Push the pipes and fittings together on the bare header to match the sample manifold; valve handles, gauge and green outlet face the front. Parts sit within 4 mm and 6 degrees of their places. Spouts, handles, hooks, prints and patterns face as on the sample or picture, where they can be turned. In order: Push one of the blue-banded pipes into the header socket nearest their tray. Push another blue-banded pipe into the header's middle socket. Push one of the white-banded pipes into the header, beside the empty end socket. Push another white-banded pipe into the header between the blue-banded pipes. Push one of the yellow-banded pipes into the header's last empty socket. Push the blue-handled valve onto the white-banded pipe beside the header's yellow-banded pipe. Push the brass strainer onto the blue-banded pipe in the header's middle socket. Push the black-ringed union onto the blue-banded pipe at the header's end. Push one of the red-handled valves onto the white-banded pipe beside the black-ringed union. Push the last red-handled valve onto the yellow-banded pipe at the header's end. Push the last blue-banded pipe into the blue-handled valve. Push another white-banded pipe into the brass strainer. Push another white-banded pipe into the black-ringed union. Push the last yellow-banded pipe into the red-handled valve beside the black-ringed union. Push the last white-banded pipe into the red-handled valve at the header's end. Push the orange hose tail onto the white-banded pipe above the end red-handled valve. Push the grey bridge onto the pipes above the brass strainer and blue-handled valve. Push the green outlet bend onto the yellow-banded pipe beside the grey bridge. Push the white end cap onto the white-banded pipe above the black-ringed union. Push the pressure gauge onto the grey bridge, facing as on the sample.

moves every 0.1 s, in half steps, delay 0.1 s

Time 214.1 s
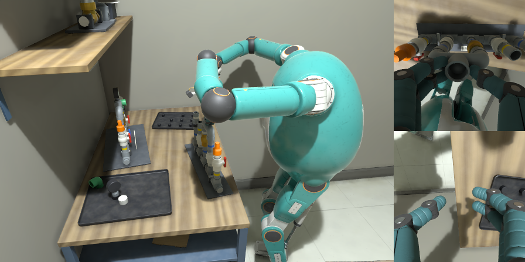C530 R517654586500600500400500491037t500472645i512526646m488526647e572585635 L504625486500600498478502598029t500522644i512475646m488477646e509578414

L497482495t500512501i500493500
L490474482t500508501i500495500
L481472465t500503501m500498501
L469482445502500500500
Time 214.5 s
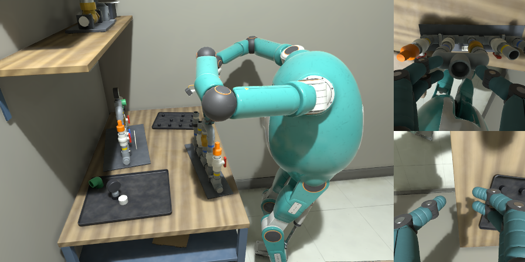C530 R517654586500600500400500491037t500472645i512526646m488526647e572585635 L503620483500600498478502598048t500533645i512468646m488468646e511575410

L460498428e535496438
L458516426502500498500e537502440
L463528433502500498500e535508448
L471528451
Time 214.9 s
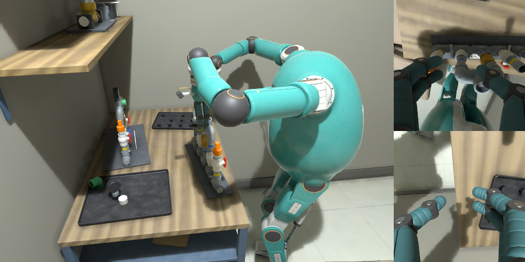C530 R517654586500600500400500491037t500472645i512526646m488526647e572585635 L494621468501600500478501598048t500533646i512468646m488468647e518576398

L483522472
L492514488
hold
L500502500
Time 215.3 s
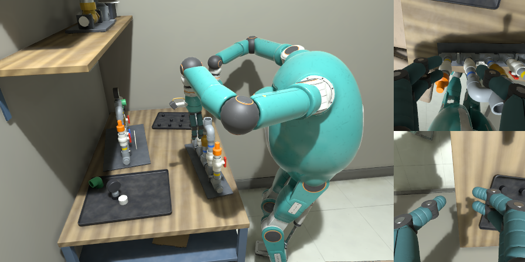C530 R517654586500600500400500491037t500472645i512526646m488526647e572585635 L491625462500600500478500598048t500533646i512468646m488468647e520577395

hold
hold
L500500500502500500500
B500500498
B500500489
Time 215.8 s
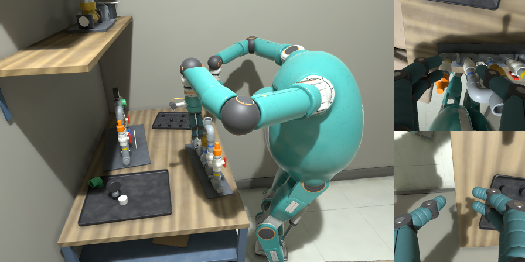C530 R517654586500600500400500492037t500472645i512526646m488526647e572585635 L491625463500600500479500598048t500533646i512468646m488468647e520577395

B500500477
B501500466
B501499455
B501499445
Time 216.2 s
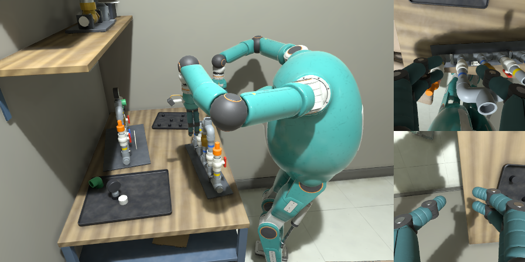C530 R527654596500600500400500503037t500472645i512526646m488526647e585585637 L487625476500600500490500600048t500533646i512468646m488468647e510577404

B501500438
B501500432
B501499428
B501499425
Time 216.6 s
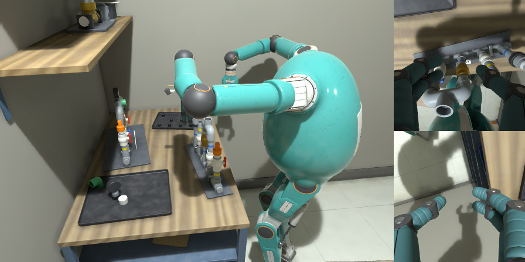C530 R545654608500600500402500522037t500472645i512526646m488526647e613585638 L483625498500600500509500600048t500533646i512468646m488468647e491577425

B501499424
B501500425
B501500428
B501500433
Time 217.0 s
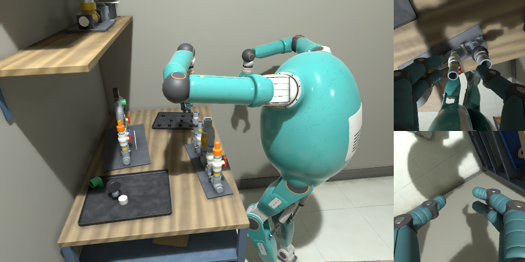C530 R574654619500600500411500546037t500472645i512526646m488526647e643585632 L486625529500600500534500594048t500533646i512468646m488468647e476577453

B501499440
B501499448
B501500458
B501500468
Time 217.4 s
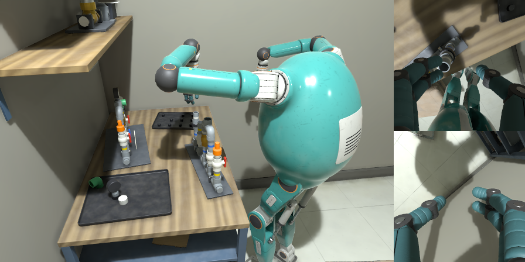C530 R590654623500600500418500558037t500472645i512526646m488526647e664585624 L490625545500600500546500589048t500533646i512468646m488468647e469577474

B500500480
B500500492
hold
hold
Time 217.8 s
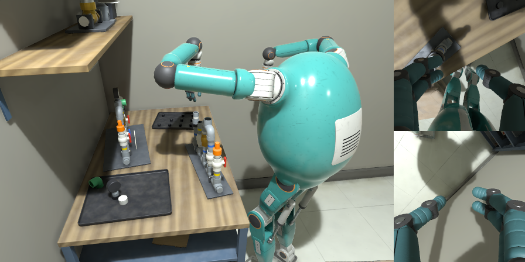C530 R594654623500600500420500560037t500472645i512526646m488526647e668585622 L492625549500600500549500587048t500533646i512468646m488468647e468577479

L500502500
hold
hold
E502500
E517498
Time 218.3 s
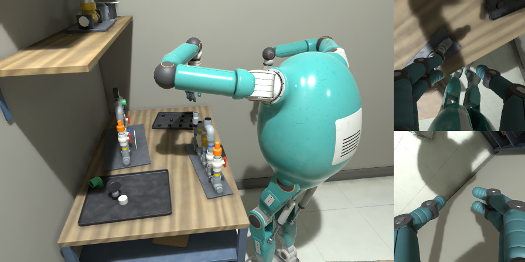C530 R594654623500600500420500560037t500472645i512526646m488526647e668585622 L492625549500600500549500587048t500533646i512468646m488468647e468577479

E544493
E570489
E580487
E566489
